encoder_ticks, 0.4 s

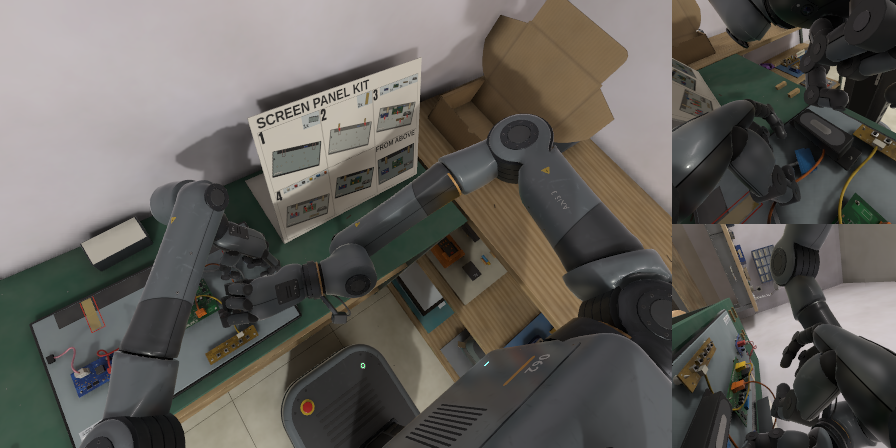R joints 80 39 -106 107 -63 -30 114, 433 182 114, 56 54 -63, -14 81 57, 11, tips 17 28 107, 26 65 109, 6 44 75, -13 40 67. L joints 46 40 -45 86 101 -98 -54, 481 126 25, -36 18 -92, 34 94 5, 22, tips 17 -20 108, 26 -74 109, 6 -43 75, -13 -40 67. Torso joints 618. Base. Camera 280 196 733, 27 -38 -89, -54 -82 18
2957,2496,836,3267,1326,1706,3340,11,17,28,107,26,65,109,6,44,75,-13,40,67,2573,2506,1541,3025,3193,930,1428,22,17,-20,108,26,-74,109,6,-43,75,-13,-40,67,618,0,0,2048

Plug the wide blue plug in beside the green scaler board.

2957,2495,836,3267,1326,1706,3340,11,17,27,107,25,66,110,6,44,74,-13,40,66,2568,2503,1535,3006,3186,930,1419,22,18,-20,108,27,-73,109,6,-43,75,-13,-40,66,618,0,0,2048
